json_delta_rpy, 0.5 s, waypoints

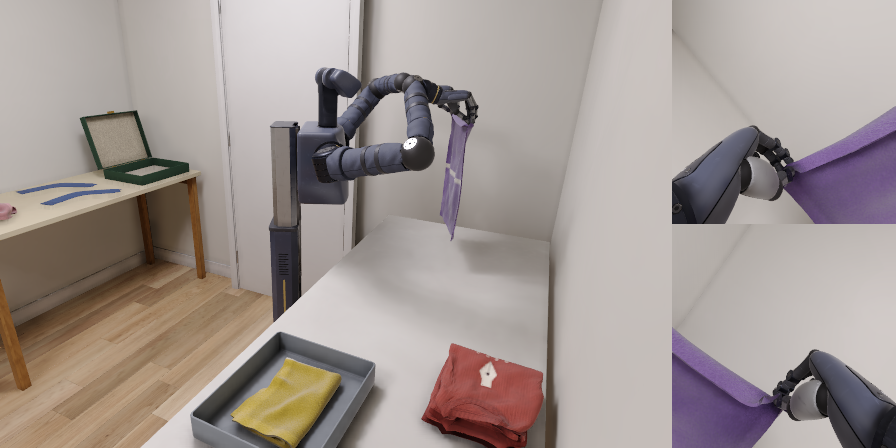R 529 -145 552, 57 0 -82, 82 0 57, 0, tips 14 40 125, 22 49 125, 8 51 127, -12 47 122, -28 49 109. L 529 105 550, 57 0 -82, -82 0 -57, 0, tips 19 -44 121, 23 -60 126, 4 -55 124, -13 -52 122, -28 -54 109. Base. Camera 121 -1623 742, -2 93 -36, 100 3 2

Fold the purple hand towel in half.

{"right": {"position": {"x": -0.6, "y": -1.4, "z": -0.1}, "thumb": {"thumb_x": 4.6, "thumb_y": 32.4, "thumb_z": -16.9}, "index": {"index_x": -2.6, "index_y": -17.3, "index_z": -8.2}, "middle": {"middle_x": -3.7, "middle_y": -11.5, "middle_z": -6.4}, "ring": {"ring_x": 0.0, "ring_y": -0.1, "ring_z": 0.0}, "little": {"little_x": 0.1, "little_y": 0.0, "little_z": 0.0}}, "left": {"position": {"x": 0.4, "y": -1.7, "z": 0.8}, "thumb": {"thumb_x": -0.2, "thumb_y": -21.2, "thumb_z": -10.9}, "index": {"index_x": -3.0, "index_y": 19.7, "index_z": -8.0}, "middle": {"middle_x": 0.2, "middle_y": 5.8, "middle_z": -2.8}, "ring": {"ring_x": 0.0, "ring_y": 0.1, "ring_z": 0.0}, "little": {"little_x": 0.0, "little_y": 0.1, "little_z": 0.0}}, "base": {"forward": 0.0, "left": 0.0, "turn_left": -8.8}}
